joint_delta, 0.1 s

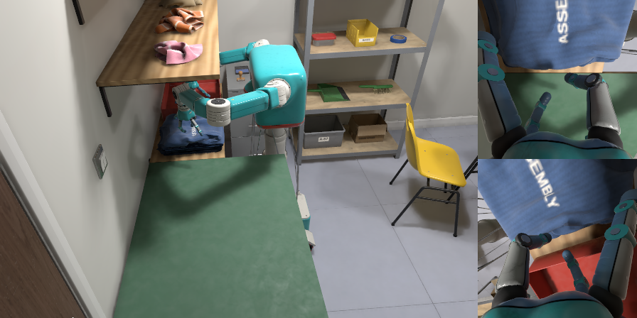R joints 66 35 -46 99 81 -99 135, 452 -94 169, -1 23 -97, 41 -89 -21, 29, tips 0 -21 123, 97 0 108, 0 21 123, -97 0 108. L joints 85 61 -76 104 -79 76 -74, 457 197 178, 0 -17 -99, -69 -71 12, 34, tips 0 24 123, 95 0 109, 0 -24 123, -96 0 108. Torso joints 477. Base. Camera 230 1699 1112, -1 -80 -61, -100 4 -4

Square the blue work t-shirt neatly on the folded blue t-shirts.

R479490499508481514595501t500500500i500500500m500500500r500500500 L500500500500500500500501t500500500m500500500r500500500
